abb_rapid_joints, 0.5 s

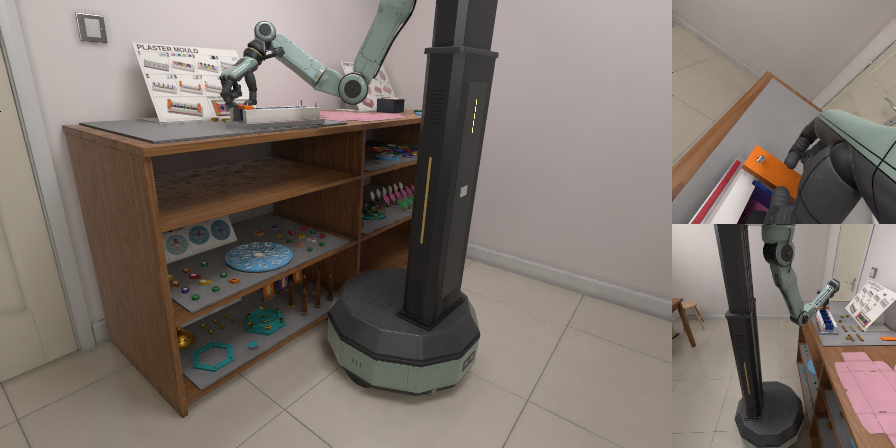R joints -36 18 106 29 -98 -40, 444 400 951, -1 1 -100, 6 100 1, 14, tips 22 33 129, 23 79 130, 8 54 75, -13 51 67. Torso joints 678. Base. Camera -679 1173 1045, 62 -70 -35, -74 -67 2
MoveAbsJ [-35.9,18.3,106.2,28.7,-97.8,-39.7], vmax, fine, tool0;
g_MoveTo 14.3;
Set_thumb [22.5,32.8,128.6];
Set_index [23.2,78.7,130.4];
Set_middle [8.0,53.7,75.4];
Set_ring [-13.4,51.3,67.4];
Set_torso [677.5];
Set_base [0.0,0.0,0.0];

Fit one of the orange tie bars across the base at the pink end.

MoveAbsJ [-36.0,18.1,106.0,28.6,-97.5,-39.9], vmax, fine, tool0;
g_MoveTo 0.1;
Set_thumb [22.5,38.8,126.2];
Set_index [24.3,71.6,127.9];
Set_middle [8.0,52.9,76.1];
Set_ring [-13.3,50.5,67.9];
